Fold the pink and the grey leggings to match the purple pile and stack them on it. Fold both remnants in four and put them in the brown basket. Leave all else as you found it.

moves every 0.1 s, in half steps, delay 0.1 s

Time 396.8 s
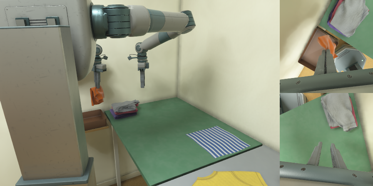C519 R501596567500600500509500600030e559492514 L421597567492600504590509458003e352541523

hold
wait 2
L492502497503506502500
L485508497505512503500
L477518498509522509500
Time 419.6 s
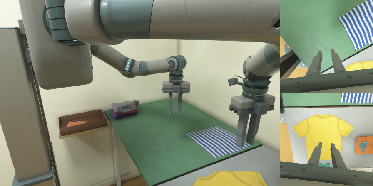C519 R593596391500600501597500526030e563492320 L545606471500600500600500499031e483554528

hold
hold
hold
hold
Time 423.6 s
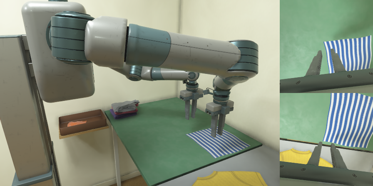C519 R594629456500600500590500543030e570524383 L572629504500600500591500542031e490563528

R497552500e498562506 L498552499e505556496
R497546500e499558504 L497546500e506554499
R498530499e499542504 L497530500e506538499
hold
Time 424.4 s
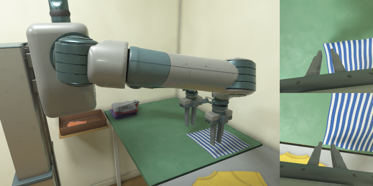C519 R594639456500600500590500543030e570533383 L572639504500600500591500542031e490572528

hold
R498512499 L500514497
R498526499 L501526498
R497540498 L502540497
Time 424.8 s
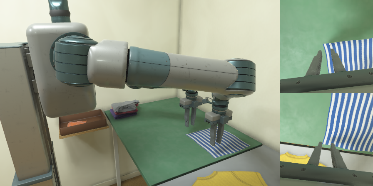C519 R594640456500600500590500543030e570534383 L572640504500600500591500542031e490573528

R498544499 L504544498
R498546499 L504544498
R500542497498502499500 L504542498
R497532498 L501530498
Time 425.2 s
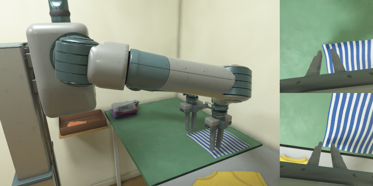C519 R594647456500600500590500543030e569539385 L573647503500600500591500542031e490575525

hold
R498504499500500500500
R498500499
hold
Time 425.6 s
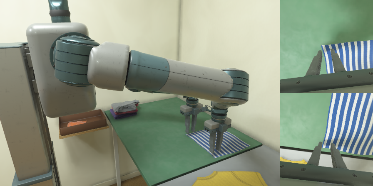C519 R594650456500600500591500542030e568541386 L573650503500600500591500542031e490576524

hold
L498500499
R497508500 L497508500
R497518500 L497518500
R497526500 L499526502
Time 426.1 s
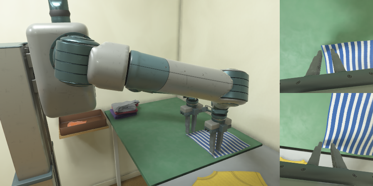C519 R594651456500600500591500542030e568542386 L573651503500600500591500542031e490576523

R497528500 L499528502
R498522499 L500522500
R498516499 L498516499
R497510498 L498510499
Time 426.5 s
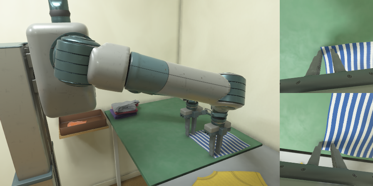C519 R594655456500600500591500542030e567545387 L573655503500600500591500542031e490577522

R497508498 L498508499
R498506499 L497506500
R498506499 L497506500501500498497
L497506500500500500496
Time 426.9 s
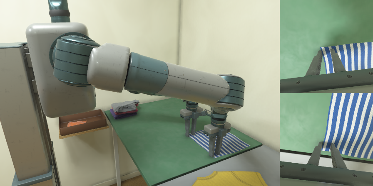C519 R594656456500600500591500542030e567546387 L573656503500600500591500542028e490577521

hold
R498504499 L497506500500500500503
hold
L496504499
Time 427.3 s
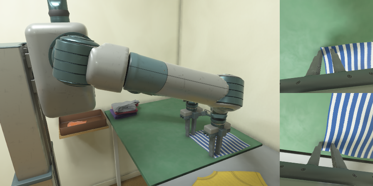C519 R594656456500600500591500542030e567546387 L573656503501600500591499542030e490577521

hold
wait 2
R498504499500500500497 L497504500500500500497
R498502499
R501502498500500500496 L500504500500500500496
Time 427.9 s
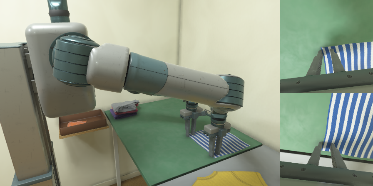C519 R594656456500600500591500542027e567546387 L573656503501600500591499542027e490578521

R503502500 L502504501
R503504500500500500497 L503504502500498500497
R504504501 L503504502
R504502501500500500497 L503504502500500500496
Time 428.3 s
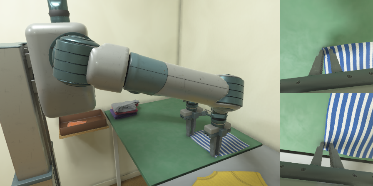C519 R594656457500600500591500542019e567546388 L574656503500600500591499543020e491577521

L503504502
R503504502500500500496 L503504502500500500497
R503504502 L503504502
R503504502500500500494 L503504502500500500493
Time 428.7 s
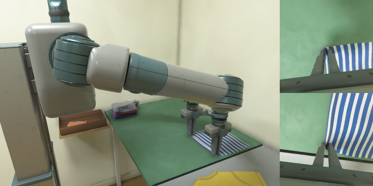C519 R595656457500600500591500542012e566546388 L574656504500600500591500542013e491577520

R503502502500500500494 L505502503500500500493
R504504501500500500495 L504504505500500500495
hold
R502502501
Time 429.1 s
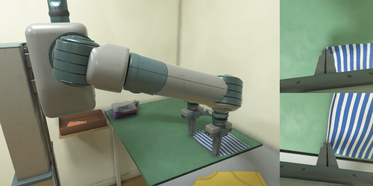C519 R596656457500600500591500542002e566547389 L575656504500600500591500542002e492576520

hold
hold
R498504499 L497502500
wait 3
R491494499 L490494500
R482484497 L481484499
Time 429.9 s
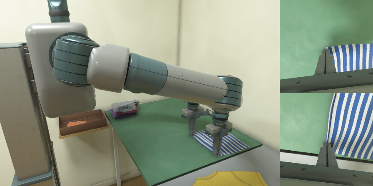C519 R596656457500600500591500542002e566547389 L575656504501600500591499542002e492576520

R469472495499498502500 L468472497499500502500
R456464493 L455462495
R444466493 L443466494
R435476496 L435476496
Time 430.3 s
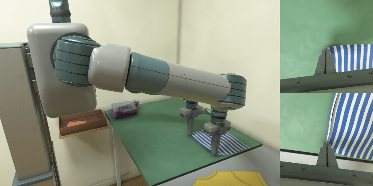C519 R592652457500600500590500543002e568543385 L571652504500600500591500542002e487578525

R431484501 L428486498
R428490501e503488495 L426490502
R424492500 L423492502
R421492498 L421494501e448516539
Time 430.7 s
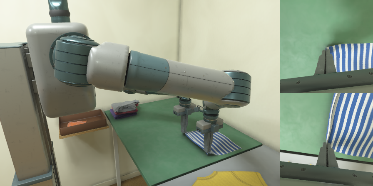C519 R582650457500600500590500543002e569541383 L560650504500600500591500542002e478582532

R422494496 L423494495
R424494490 L424496490
R427496486 L427498486
R428498481 L427500483
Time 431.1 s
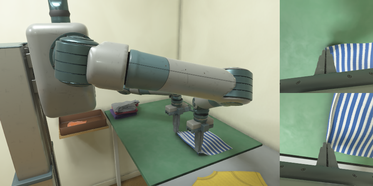C519 R570649456500600500590500543002e569540381 L549649503500600500591500542002e469585538

R430498478 L429498479
R428498477e501500488 L428498477
R430498475e501500491 L430498475
R429498472e501500491 L431498473
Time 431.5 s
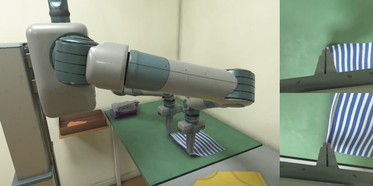C519 R559649453500600500590500543002e570540379 L538649500500600500591500542002e462588540

R430500471 L429500472
R431498469 L430498471e464512509
R431498469 L431498469e465510508
R433498467 L431498469e467510506
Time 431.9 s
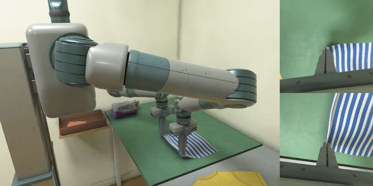C519 R548649448500600500590500543002e570540377 L527649496500600500591500542002e455590542

R433498467 L431498469e468514504
R433498467 L433500470e466514503
R436498470 L437500471
R441498473 L443498473
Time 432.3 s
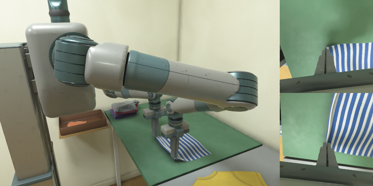C519 R538649444500600500590500543002e570542375 L517649491500600500591500542002e450592542

R450500477 L450500477
R463500484 L461498482
R476498488 L475500487
R487498494 L487498494
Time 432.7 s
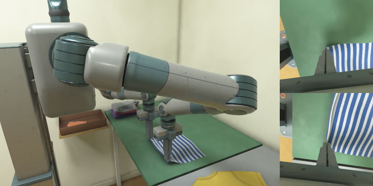C519 R531649440500600500590500543002e569544375 L510649487500600500591500542002e446594542

hold
hold
hold
R503490500 L504488501
R509480501 L510476502
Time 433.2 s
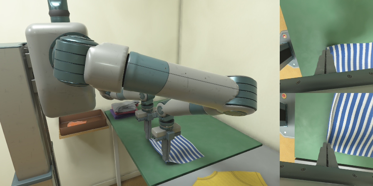C519 R530649440500600500590500543002e569544375 L509649487500600500591500542002e446594542

R521468505500502500500 L524460504
R530460509 L531452507
R538458512 L541450512
R542460513 L548454514500500503500
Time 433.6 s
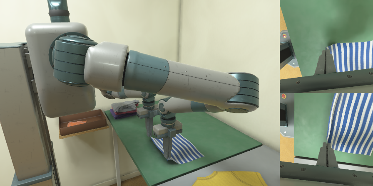C519 R533644441500600500591501542002e570540374 L512644488500600500591500542002e450592542

R548462514499500504500 L553458518499500504500e555470502
R553466518 L559462520498500506500
R559470520498500506500e506466502 L563466522
R561474521498500506500e504470508 L564472523497500505500
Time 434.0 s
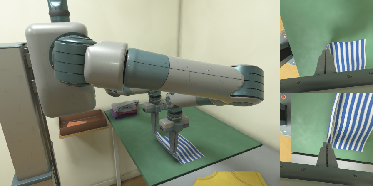C519 R541639443498600499591502542002e571534373 L521637491498600499591503542002e459588542

R561482521497500505500 L566482524497500505500
R560490522495500507500 L566492524497500508500
R560502522497500508500 L566502524497500508500
R561510521496500509500 L567510523496500509500
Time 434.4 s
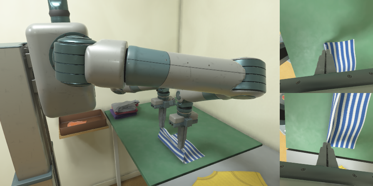C519 R551637447494600497590506542002e572532375 L531635495494600497590507542002e466584541

R559518520496500509500 L566518524496500509500
R557524520496500509500 L563524522496500509500
R552530520496500509500 L557532523496500509500
R547534521496500509500 L551538521496500509500
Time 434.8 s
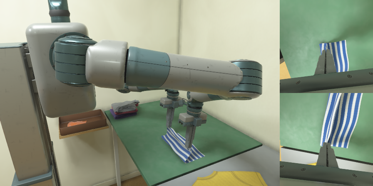C519 R560640450489599495590513542002e571535378 L542638499488599495590513542002e474581537

R541542519495500511500 L546546522496500509500
R536548518495500511500 L539554518496500509500
R530552513496500509500 L532556517496500509500
R524548512496500509500e481542545 L525552513496500509500
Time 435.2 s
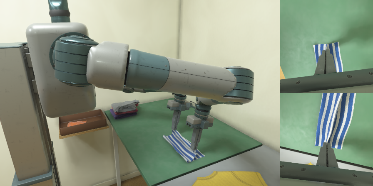C519 R567646453482598492589520541002e568542384 L549646502482598492589520541001e480580531

R517540507 L518544510
R511530505497500505500 L511534505498500503500
R504520501 L505522503499500502500
hold
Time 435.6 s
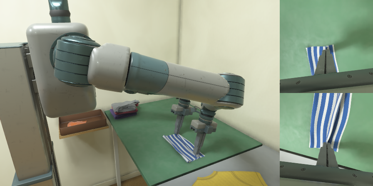C519 R570653455478597490588524541002e566546389 L553653503478597490588524541001e484580528

hold
hold
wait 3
L497498498
R493494495502500494500 L491496496503500495500e489500512
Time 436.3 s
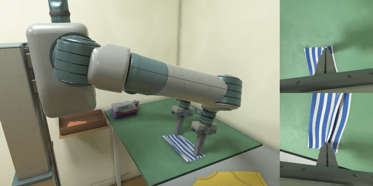C519 R570654455478597490588524541002e566547389 L553654504478597490588524541001e484580527

R486492492506500487500 L484494491505500489500
R486490492 L483492493505500489500
R488492496506500492514 L487494494504500491515
R500496500505500493500 L500494500504498491500
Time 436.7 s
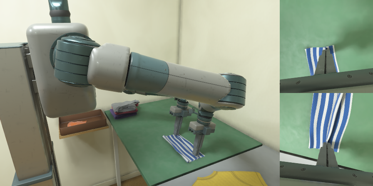C519 R569653454484598493589518542002e568544386 L551653503483598493589518542010e480581531

R509498504505500489532 L510498502504500488524
R517500507507500483500 L517498507507500483500
R522498511509500480518 L520498509509500480518
R522496511509500480500 L522498511509500480500
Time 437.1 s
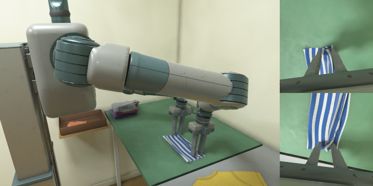C519 R571653455491600496590510542052e568543384 L553653504491600496590510542052e478582532

R522496511508500481500e502488497 L522498511508500481500
R517498507506500487500e502490501 L517498507505500486500
Re499498504 L509498504503500492500
R502498501502500497500
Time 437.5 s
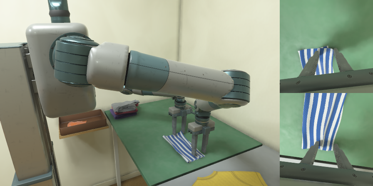C519 R574653457499600500591501542052e569541384 L556653505499600499590501543052e476583533

hold
hold
hold
hold
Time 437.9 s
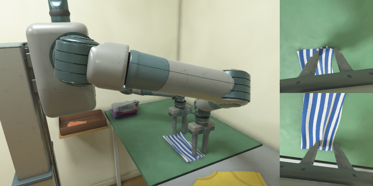C519 R574653457500600500591500542052e569541383 L556653505500600500590500543052e476583533

R497504500 L503496500
R498510503 L506494502
R500512507 L509488504501500498500
R506508509498500499500 L508484506
R514504512 L505480506
